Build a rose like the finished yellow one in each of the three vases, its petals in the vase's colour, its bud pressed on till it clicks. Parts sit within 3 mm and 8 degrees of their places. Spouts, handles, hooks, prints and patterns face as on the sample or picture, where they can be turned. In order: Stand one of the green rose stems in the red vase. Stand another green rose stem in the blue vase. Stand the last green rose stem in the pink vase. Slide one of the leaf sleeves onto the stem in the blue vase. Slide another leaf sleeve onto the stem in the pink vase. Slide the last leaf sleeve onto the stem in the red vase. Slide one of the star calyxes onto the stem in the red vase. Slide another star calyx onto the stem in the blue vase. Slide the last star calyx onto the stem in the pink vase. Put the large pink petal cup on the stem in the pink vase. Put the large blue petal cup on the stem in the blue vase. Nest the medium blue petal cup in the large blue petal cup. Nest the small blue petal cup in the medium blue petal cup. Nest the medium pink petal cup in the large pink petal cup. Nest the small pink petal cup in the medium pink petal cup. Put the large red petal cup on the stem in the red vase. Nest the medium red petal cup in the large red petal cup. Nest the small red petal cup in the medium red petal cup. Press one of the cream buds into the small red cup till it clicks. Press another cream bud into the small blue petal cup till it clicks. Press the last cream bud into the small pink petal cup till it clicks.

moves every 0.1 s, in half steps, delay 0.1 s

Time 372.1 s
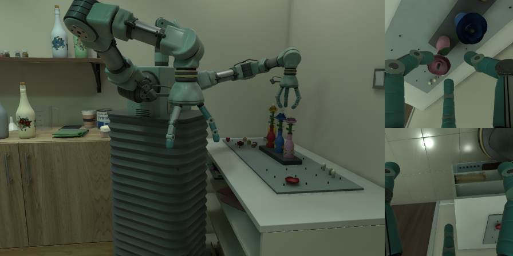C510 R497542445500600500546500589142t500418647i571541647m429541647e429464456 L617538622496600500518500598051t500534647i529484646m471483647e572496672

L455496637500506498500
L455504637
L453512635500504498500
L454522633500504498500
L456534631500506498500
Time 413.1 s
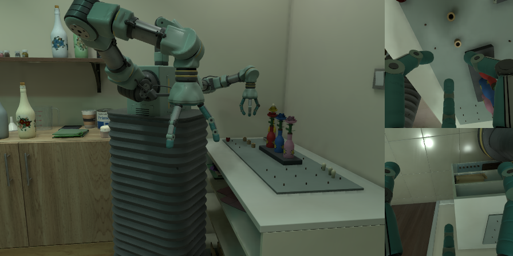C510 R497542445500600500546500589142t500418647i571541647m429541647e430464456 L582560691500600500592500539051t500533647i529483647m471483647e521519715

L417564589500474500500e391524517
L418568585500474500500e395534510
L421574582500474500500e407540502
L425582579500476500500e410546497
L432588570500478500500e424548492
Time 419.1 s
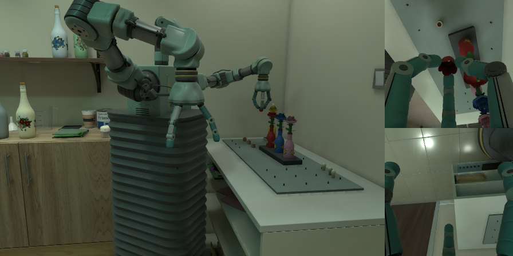C510 R497542445499600500546500589142t500418647i571541647m429541647e430464455 L600546671499600500593501536025t500519646i519490646m482489647e543509705

L554468437e565476446
L535486459e539484464
Le521490480
hold
hold
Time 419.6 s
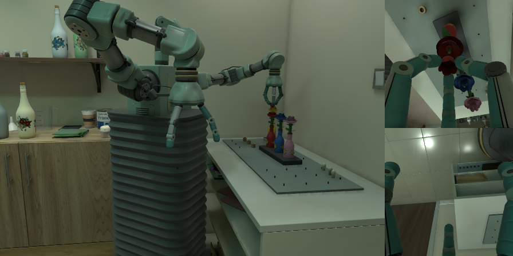C510 R497542445499600500546500589142t500418647i571541647m429541647e430463455 L611540659500600500595500532025t500519646i519490646m482489647e555505695

hold
hold
L500506502500504502500
L501514504499508504500
L501524506499508506500
L501530506499508504500
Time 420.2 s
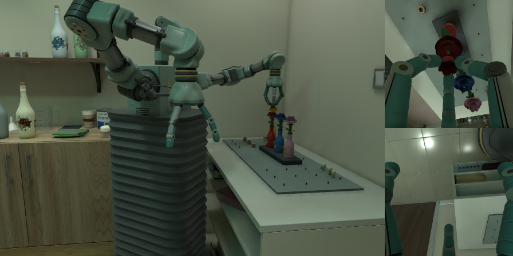C510 R497542445500600500546500589142t500418647i571541647m429541647e430463455 L611541659499600500595501531025t500519646i519490646m482489647e556505695

L499528504
L500524502
L498520500
L498520500
L498520500
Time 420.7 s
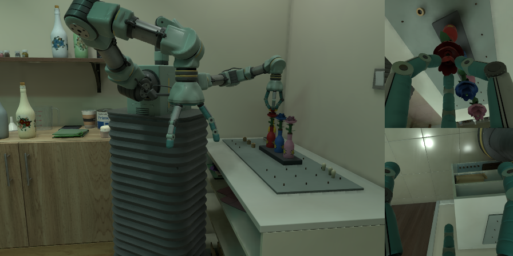C510 R497542445499600500546500589142t500418647i571541647m429541647e430463455 L611546660497600499596503527025t500519646i519490646m482489647e555507696

L498518500
hold
L496504501
hold
hold
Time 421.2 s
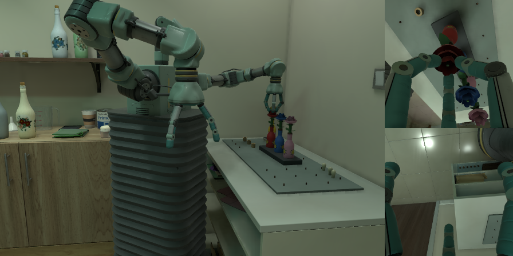C510 R497542445499600500546500589142t500418647i571541647m429541647e430463455 L611550660497600499596503527025t500519646i519490646m482489647e555508696

hold
Lt500496499i494502498m507503497
Lt500499499i498501499m502501499
Lt500501500i501500500m499500500
Lt500502500i502499500m498499500
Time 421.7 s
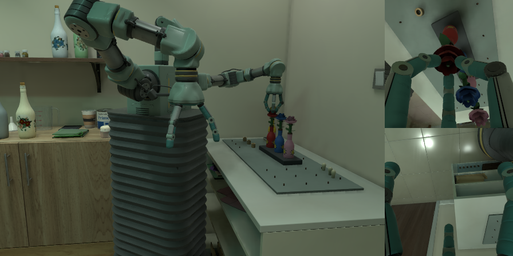C510 R497542445499600500546500589142t500418647i571541647m429541647e430463455 L611550660497600499596503527026t500519646i519489646m482489647e555508696

Lt500503500i503498500m497498500
Lt500504500i503498500m496498500
Lt500505500m497498500
Lt500504500
Lt500503500
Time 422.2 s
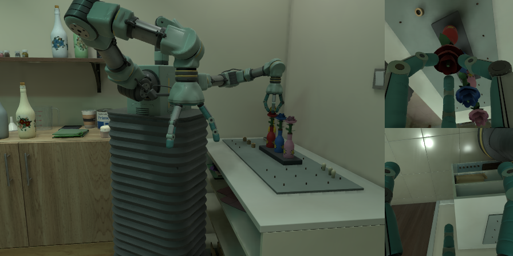C510 R497542445499600500546500589142t500418647i571541647m429541647e430463455 L611550660497600499596503527036t500525646i523487646m477487647e555508696

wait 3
L498494500
L498482500
L498464500
L498440500500500498500
L498424500501500496500
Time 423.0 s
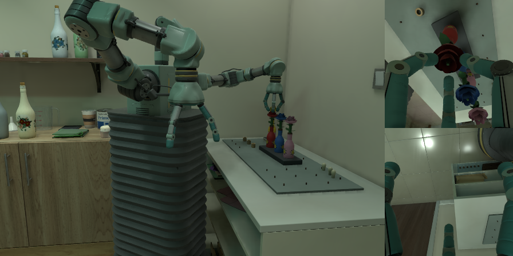C510 R497542445499600500546500589142t500418647i571541647m429541647e430463455 L611548660497600500596503528037t500527646i523487647m477487647e555508696

L498424500
L496438499501500496500e507466489
L496460499
hold
hold
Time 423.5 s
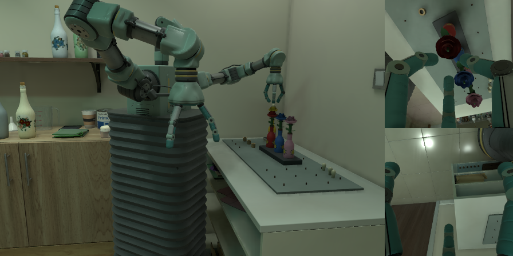C510 R497542445499600500546500589142t500418647i571541647m429541647e430464455 L611536660500600500596500527037t500527646i523487647m477487647e556502695

hold
hold
B500500499
B501500493
B502499480
B503498464
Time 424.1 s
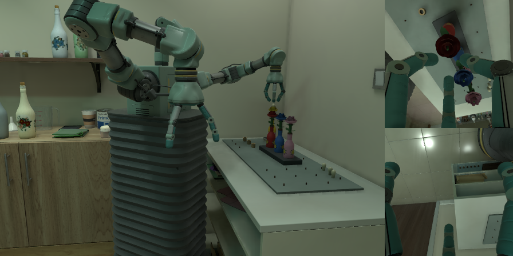C510 R496542445500600500547500588142t500418647i571541647m429541647e429464456 L612535659500600500596500527037t500527646i523487647m477487647e556502694

B503496449
B504495438
B505495429
B506495423
B505495421
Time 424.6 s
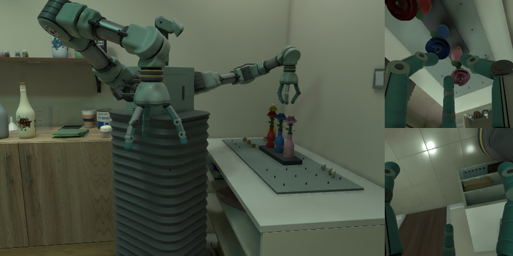C510 R471542438499600500562500579142t500418647i571541647m429541647e407464461 L623535628500600500600500509037t500527646i523487647m477487647e575502672

B505495423
B505495427
B505496435
B504496446
B503497459
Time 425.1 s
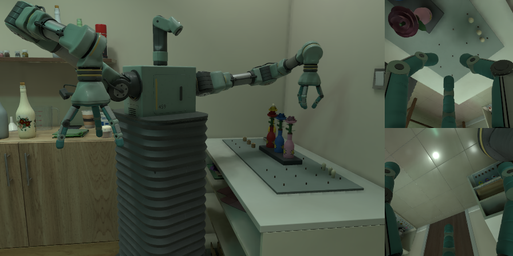C510 R434542437500600500580500560142t500418647i571541647m429541647e378464475 L630535581500600500599500483037t500527646i523487647m477487647e595502636

B502498474
B501500489
hold
hold
hold
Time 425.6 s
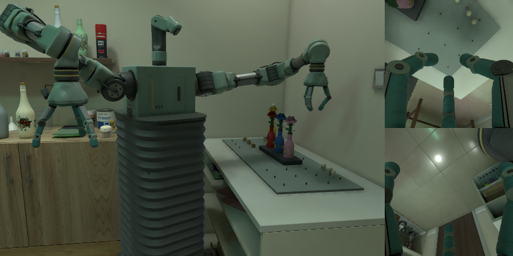C510 R422542438500600500585500553142t500418647i571541647m429541647e369464481 L629535565500600500597500475037t500527646i523487647m477487647e599502623

hold
hold
E503500
E521500
E551499
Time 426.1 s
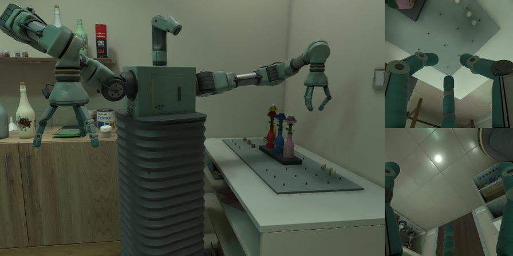C510 R422542438500600500585500553142t500418647i571541647m429541647e370464481 L630535565500600500597500475037t500527646i523487647m477487647e599502624

E586499
E614499
E628499
E623499
E600499
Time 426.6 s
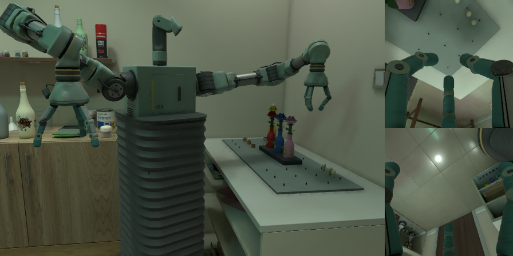C510 R422542438499600500585500553142t500418647i571541647m429541647e370464481 L630535566500600500597500475037t500527646i523487647m477487647e599502624

E564499
hold
hold
hold
hold
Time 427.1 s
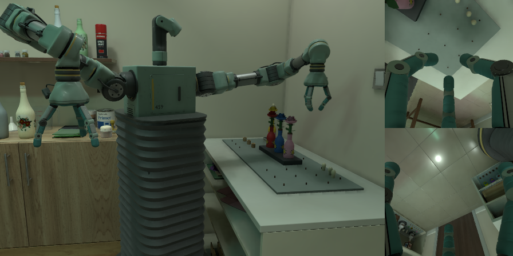C510 R422542438500600500585500553142t500418647i571541647m429541647e370464481 L630535566500600500597500475037t500527646i523487647m477487647e599502624

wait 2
L506500505t500497500i497501500m502501500
L514506512t500498500i496502499m504503499
L525526517t500498500i498501500m502501500
L534548522t500498500i497502499m504502499
L542572524t500495498i493504497m507504497
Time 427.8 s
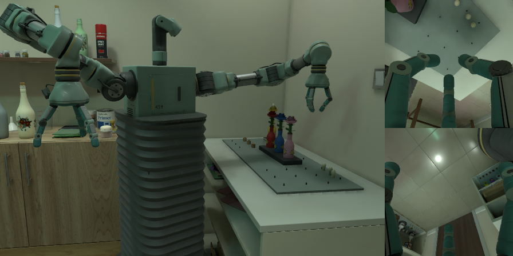C510 R422542438500600500585500553142t500418647i571541647m429541647e370464481 L632537567500600500597500475032t500524646i521488646m480488646e599502624

L549590527t500500501i500499500m499500500
L552602531t500501501
L552610531
L550612530i502499501
L546616528
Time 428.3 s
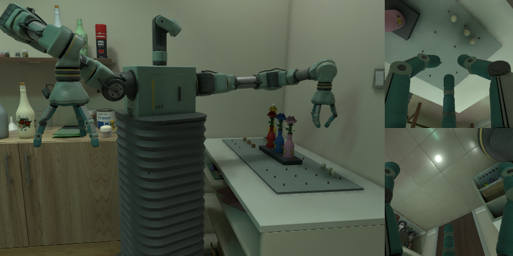C510 R422542438500600500585500553142t500418647i571541647m429541647e370464481 L642557572499600500597501475031t500524647i520488646m480489646e599508626

L542618524
L536620521
L528616516
L518608514e504526484
L510586507e505518482
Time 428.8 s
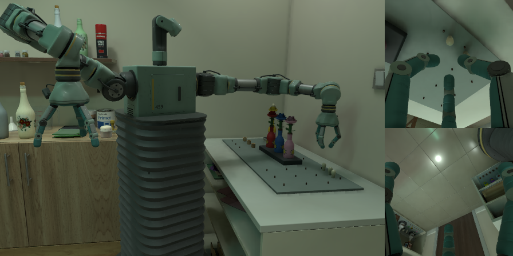C510 R422542438500600500585500553142t500418647i571541647m429541647e370464481 L651581577499600500597501475031t500524647i520488646m479488646e599514625

L504562505
L501534503
hold
L497502501
hold
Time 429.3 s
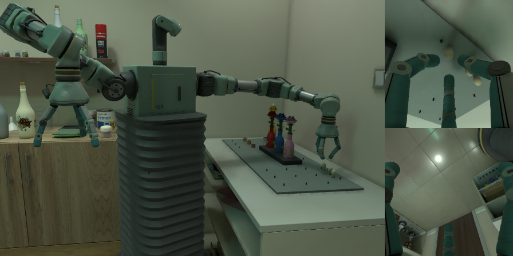C510 R422542438499600500585500553142t500418647i571541647m429541647e370464481 L652592577500600500597500475031t500524647i520488646m479488646e600517623

hold
L499510502
L499522502
L499534502
L499536502
L497534501
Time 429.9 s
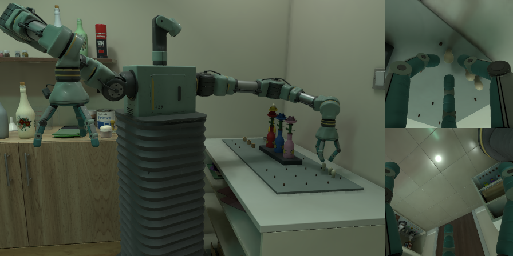C510 R422542438500600500585500553142t500418647i571541647m429541647e370464481 L652596577500600500597500475031t500524647i520488646m479488646e600518622

L499528502
L497516501
hold
hold
hold
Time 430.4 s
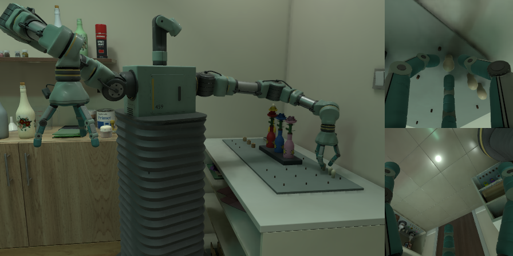C510 R422542438499600500585500553142t500418647i571541647m429541647e370464481 L652601577500600500597500475031t500524647i520488646m479488646e600520621

Lt500496500i497502500m503501500
Lt500495500i496502500m504502500
Lt500495500i496503500
Lt500495500i496503500m504502500
Lt500495500i496503500m504502500
Lt500495500i496502500m504502500
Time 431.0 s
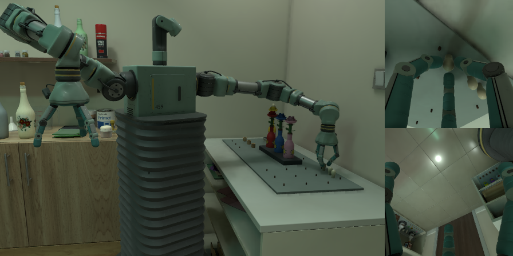C510 R422542438499600500585500553142t500418647i571541647m429541647e370464481 L652601577500600500597500475020t500517647i516491647m484491646e600520621

Lt500495500i496502500m504502500
Lt500499500i499500500m504502500
Lt500497498i496502498m503502498
Lt500492495i490506494m509505494
Lt500490495i488508493m511507493
Lt500494498i492505496m506504497
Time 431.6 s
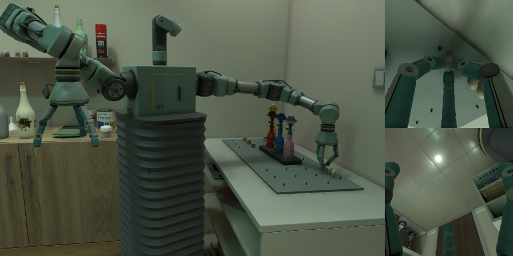C510 R422542438499600500585500553142t500418647i571541647m429541647e370464481 L652600577500600500597500475011t500512646i513492646m488493646e600520621

Lt500498499i495503498m503501499
L499502502t500498499
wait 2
Lm504501499
hold
L499500502
L497488501
L497472501
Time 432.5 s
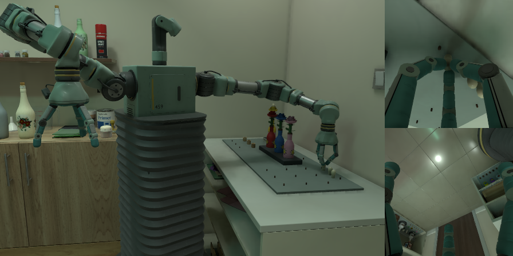C510 R422542438500600500585500553142t500418647i571541647m429541647e370464481 L652600577500600500597500475008t500511645i511494645m489494645e600520621

L495448502
L490426502t500498499m503502498
L483404503t500497499i497502498m503502498
L475388501t500501503i502499503m498499503
L468376502t500500502i501500503m499500503
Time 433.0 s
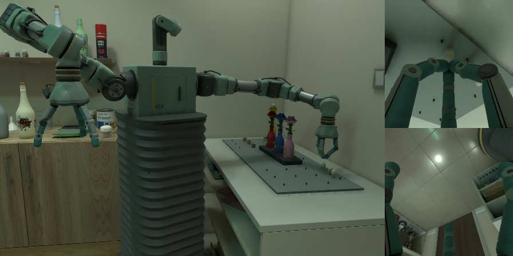C510 R422542438499600500585500553142t500418647i571541647m429541647e370464481 L651590578500600500597500475001t500508644i507496644m492495644e600517624

L462372501t500498501i500500502m500500502
L457372501t500496500i497502500m503502500
L455378500500500500500t500496500i496502500m504502500
L466412501i496502500m504503500
Lt500498499i498501499m502501499
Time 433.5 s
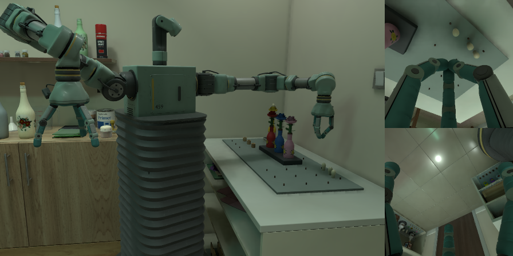C510 R422542438499600500585500553142t500418647i571541647m429541647e370464481 L644566578500600500597500475001t500507647i508495647m492495647e597511631

Lt500495498i494504497m505504497
Lt500494497i494504496
hold
L501498503t500496498i495503497m504503497
L506500501t500503499i502499498m498499498
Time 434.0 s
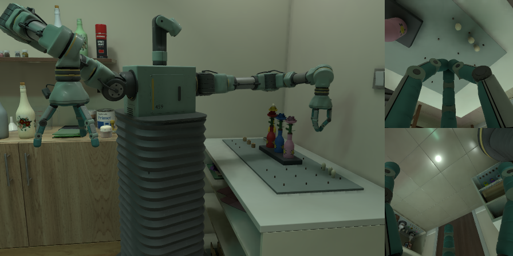C510 R422542438499600500585500553142t500418647i571541647m429541647e370464481 L642560577500600500597500475000t500506647i507496647m493496647e597510631

L515512501t500513500i510495500m490495500
L524538501t500516500i514493500m487493500
L530568502t500514500
L536598500i507496500
L536614500
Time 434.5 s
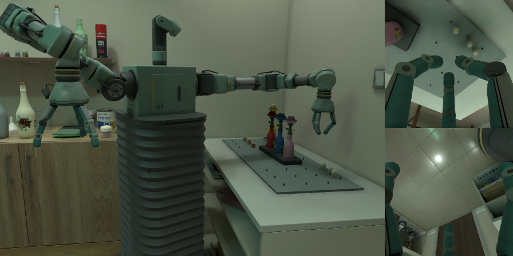C510 R422542438500600500585500553142t500418647i571541647m429541647e370464481 L645565578500600500597500475026t500521647i518490647m482490646e598511629

L531622500
L524612501
L514590503
L506562501
L501532503
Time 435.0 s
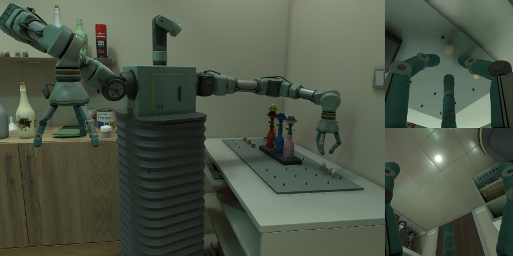C510 R422542438499600500585500553142t500418647i571541647m429541647e370464481 L652588577499600500597501475032t500524647i521488646m480488646e600517624

L497512501
hold
hold
hold
L497508501
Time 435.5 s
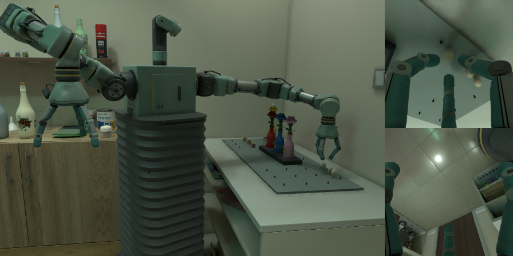C510 R422542438500600500585500553142t500418647i571541647m429541647e370464481 L652593578500600500597500475032t500524647i521488646m480488646e600518623

L497522501
L498534499
L498538499
L498532499
L497526501
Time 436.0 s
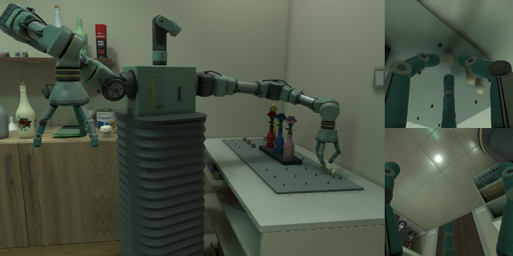C510 R422542438499600500585500553142t500418647i571541647m429541647e370464481 L652598577500600500597500475032t500524647i521488646m480488646e600520622

L497516501
hold
L499500502
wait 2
L497496501
Lt500495500i496502500m504502500
hold
